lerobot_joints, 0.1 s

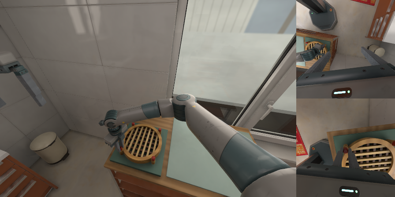R joints 79 -2 -102 87 -100 77 36, 518 143 91, 0 1 -100, 82 -57 0, 21. L joints 128 67 -99 109 113 -110 45, 474 426 499, 0 0 -100, 0 100 0, 128. Torso joints 799. Base. Camera 143 -3 739, 80 -6 -59, -7 -100 0
{"right_j1.pos": 79.5, "right_j2.pos": -2.5, "right_j3.pos": -102.3, "right_j4.pos": 86.6, "right_j5.pos": -100.3, "right_j6.pos": 77.3, "right_j7.pos": 36.1, "right_grip.pos": 16, "left_j1.pos": 128.5, "left_j2.pos": 67.0, "left_j3.pos": -98.7, "left_j4.pos": 108.9, "left_j5.pos": 113.3, "left_j6.pos": -110.2, "left_j7.pos": 44.9, "left_grip.pos": 100, "t1.pos": 798.7, "forward.pos": 0.0, "left.pos": 0.0, "turn_left.pos": 0.0}

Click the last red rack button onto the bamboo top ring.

{"right_j1.pos": 78.9, "right_j2.pos": -2.5, "right_j3.pos": -102.7, "right_j4.pos": 86.1, "right_j5.pos": -100.8, "right_j6.pos": 76.9, "right_j7.pos": 35.8, "right_grip.pos": 0, "left_j1.pos": 128.5, "left_j2.pos": 67.0, "left_j3.pos": -98.7, "left_j4.pos": 108.9, "left_j5.pos": 113.3, "left_j6.pos": -110.2, "left_j7.pos": 44.9, "left_grip.pos": 100, "t1.pos": 798.7, "forward.pos": -0.2, "left.pos": -0.1, "turn_left.pos": 0.0}
